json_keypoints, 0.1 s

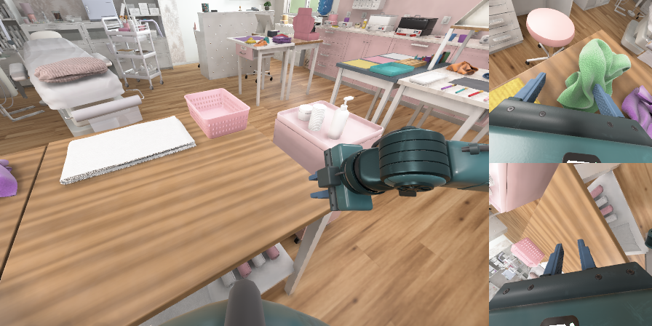R 411 -159 931, 55 20 -81, -83 0 -56, 28. L 394 903 834, 34 71 -61, 92 -38 8, 90. Base. Head 0 40. Camera 114 0 1248, 77 0 -64, 0 -100 0
{"right": {"points": [344.5, -182.6, 1028.0, 430.6, -158.7, 944.4, 390.9, -158.7, 917.3]}, "left": {"points": [352.2, 817.6, 907.1, 444.5, 882.3, 838.2, 342.6, 924.2, 829.7]}, "base": [0.0, 0.0, 0.000], "head": [0.002, 0.700]}

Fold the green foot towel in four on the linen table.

{"right": {"points": [344.7, -182.3, 1028.0, 430.7, -158.4, 944.3, 391.1, -158.4, 917.3]}, "left": {"points": [352.7, 817.6, 906.3, 426.1, 889.9, 835.2, 361.1, 916.6, 830.2]}}
